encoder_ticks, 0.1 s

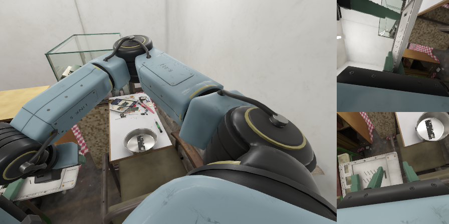R joints 102 33 -107 123 -110 100 137, 417 -186 890, 37 -40 -84, -74 -67 0, 54. L joints 12 -8 -27 100 -139 32 51, 501 -104 870, 67 -74 -1, 0 1 -100, 5. Torso joints 186. Camera 59 -80 1236, 36 -74 -57, -90 -44 0
3208,2423,831,3448,797,3187,3604,54,2182,1962,1740,3185,467,2407,2633,5,186

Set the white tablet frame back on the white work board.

3204,2424,829,3447,792,3185,3603,54,2182,1962,1740,3184,468,2407,2633,0,186
